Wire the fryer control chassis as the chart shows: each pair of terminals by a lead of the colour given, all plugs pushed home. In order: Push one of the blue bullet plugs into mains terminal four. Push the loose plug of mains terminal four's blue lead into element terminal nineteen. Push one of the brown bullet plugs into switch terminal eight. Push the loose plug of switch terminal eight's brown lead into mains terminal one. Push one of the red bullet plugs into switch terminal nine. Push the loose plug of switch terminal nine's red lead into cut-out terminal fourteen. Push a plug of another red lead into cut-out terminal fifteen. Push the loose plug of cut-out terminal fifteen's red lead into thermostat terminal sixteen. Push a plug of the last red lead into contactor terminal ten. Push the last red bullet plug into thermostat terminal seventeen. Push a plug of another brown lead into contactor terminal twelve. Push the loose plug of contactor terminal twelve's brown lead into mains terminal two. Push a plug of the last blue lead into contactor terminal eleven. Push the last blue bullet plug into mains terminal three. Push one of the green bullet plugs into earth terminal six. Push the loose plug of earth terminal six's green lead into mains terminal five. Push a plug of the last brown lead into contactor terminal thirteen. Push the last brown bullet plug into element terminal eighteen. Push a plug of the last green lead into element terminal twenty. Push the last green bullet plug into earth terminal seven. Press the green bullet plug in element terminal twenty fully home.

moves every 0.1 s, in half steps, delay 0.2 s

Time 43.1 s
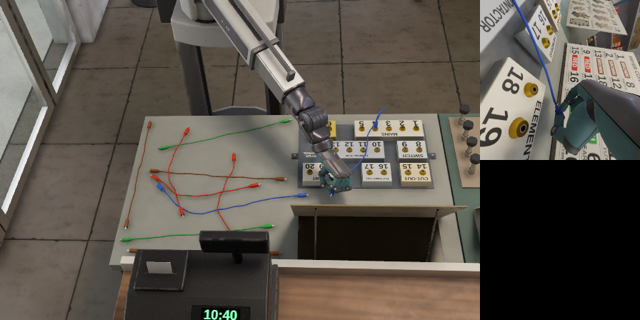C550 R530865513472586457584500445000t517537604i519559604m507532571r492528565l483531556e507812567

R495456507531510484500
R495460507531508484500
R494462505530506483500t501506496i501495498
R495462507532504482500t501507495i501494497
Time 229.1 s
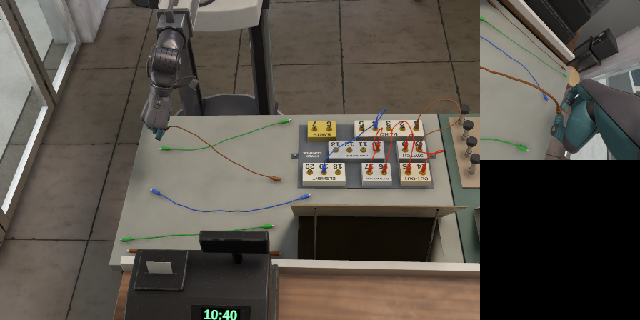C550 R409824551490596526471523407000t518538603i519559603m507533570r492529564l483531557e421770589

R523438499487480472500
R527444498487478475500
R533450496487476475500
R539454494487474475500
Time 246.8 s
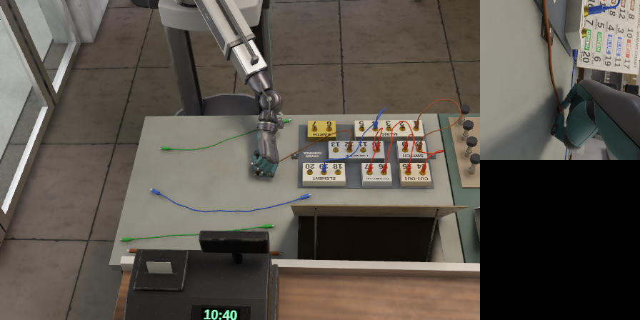C550 R474874542436568464549500413000t517539604i518565605m506537587r491531578l481532570e479826603

R505480503497500497500t502506495i502490495m500498496r501499496l502499496
R512452505496500493500t501509494i502489494m500498496r500499496
R516428507497502484500t501506497i501494498m500498496r500499496l502500496
R519416507496504477500t500503499i500498500m500498496r500499496l502499496
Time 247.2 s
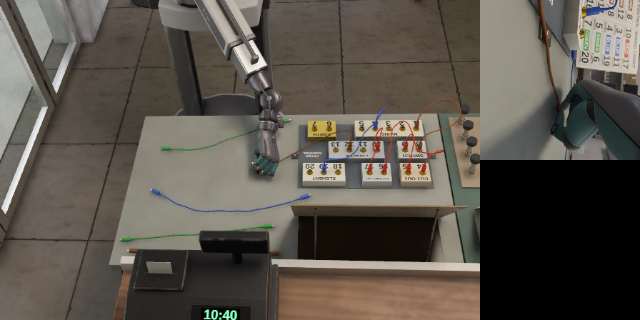C550 R474874543437568464549499413000t518539603i518563604m506536585r491531577l482532569e479825604

R524408506497504471500m500499496r500499496l501499496
R532410507497504468500t501505497i501496498m500499496r500499496l501499496
R543418511499502467500t501506496i501494497m500499496r500499496l501500496
R558430514500500466500t501507496i501493497m500499496r500499496
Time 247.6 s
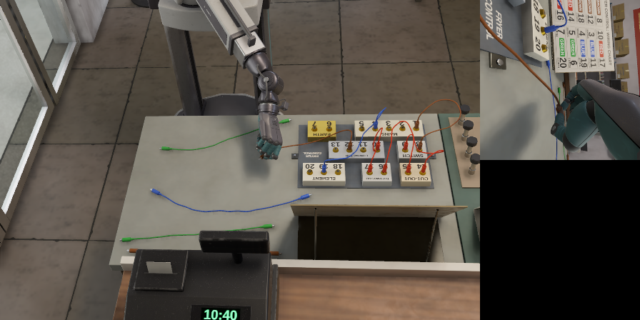C550 R480855545448577463546488412000t518539603i518562604m506533580r492529572l483530563e479809607

R574448517505496465500t501508495i502492496m500499496r500499496l500500498
R583466519509494467500t501509494i502492495m500499496r500500496l500500498
R589482520513494469500m500500496l500501499
R592494520514494467500t501510494i501491495r500500497l500501499
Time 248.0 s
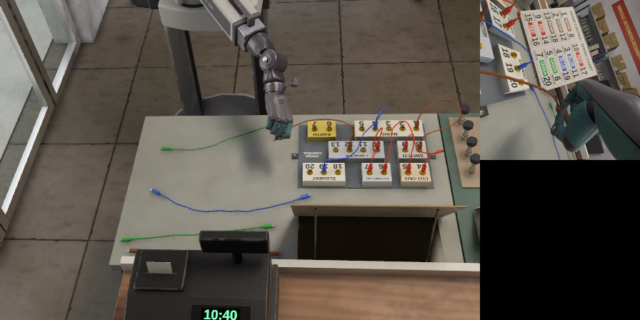C550 R494840548470588464541478412000t518539603i519561604m507532575r492528568l484530559e482795610

R589500520517494468500m500501498r500500497
R588502521519494469500
R589502520520494468500
R590502521520494468500
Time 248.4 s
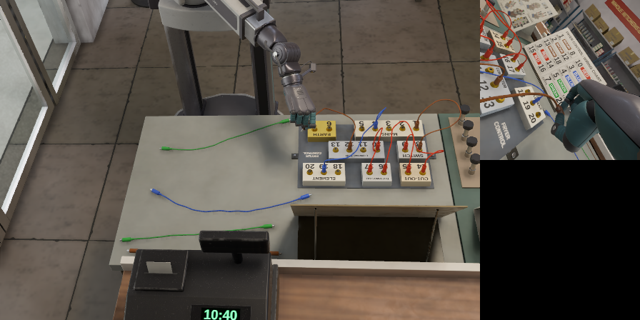C550 R513837553490595471539477411000t518540603i519561603m507532571r492528565l483531557e490791610

R589502520521494469500
R590502521521494469500
R589502520521494469500
R592502520523494471500
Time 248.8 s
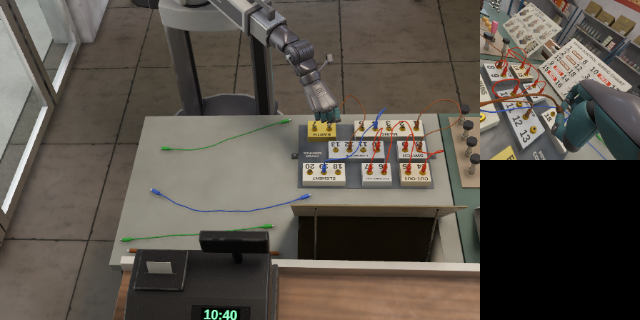C550 R534838558514598486538481410000t518540603i519561603m507533570r492528564l483531556e499790608

R595504520523494471500
R593504522521494472500
R594504523522494474500
R593508522522494477500
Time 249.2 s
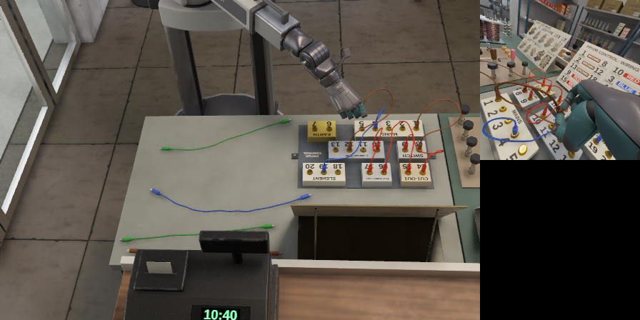C550 R558838564537593505539489409000t518540603i519561603m507533570r492528564l483531556e509792605

R593514522522494479500
R586528519523496481500
R574550517524498485500
R556568511522500489500
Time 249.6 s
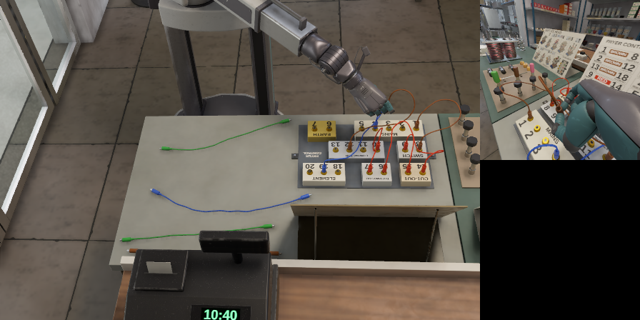C550 R580839570552583521542497409000t518540603i519561603m507533570r492528564l483531556e522796601

R532578504519500495500
R514572501513500500500
R503556500507500502500
R500536500504500502500i501493497
